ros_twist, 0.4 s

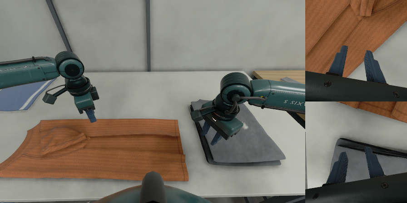R 373 -196 934, 0 0 -100, 88 47 0, 33. L 454 232 955, 2 2 -100, 89 46 2, 33. Base. Head 0 42. Camera 113 0 1334, 74 0 -67, 0 -100 0

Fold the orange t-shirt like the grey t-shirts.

right_twist: {linear: {x: -0.061, y: 0.058, z: 0.000}, angular: {x: -0.01, y: 0.01, z: 0.67}}
right_gripper: {position: 0.033}
left_twist: {linear: {x: 0.072, y: -0.169, z: -0.011}, angular: {x: -0.01, y: -0.01, z: 0.68}}
left_gripper: {position: 0.033}
cmd_vel: {linear: {x: 0.000, y: 0.000}, angular: {z: 0.000}}
head: {pan: 0.00, tilt: 0.00}
